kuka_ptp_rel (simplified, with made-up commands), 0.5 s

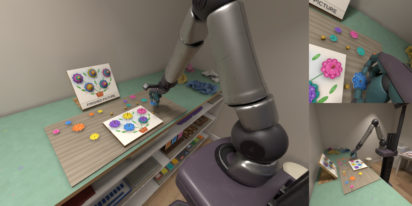R joints -16 36 -20 113 -44 -6 57, 561 -8 82, 0 0 -100, 99 -15 0, 20, tips 17 22 107, 17 71 108, 6 43 68, -10 41 60, -21 41 54. Torso joints 743. Base. Camera -3 366 542, 69 -47 -56, -51 -86 9

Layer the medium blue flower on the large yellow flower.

PTP_REL {A1 -14.81, A2 3.40, A3 -1.74, A4 -6.10, A5 7.95, A6 7.17, A7 2.25}
GRIP(5.3)
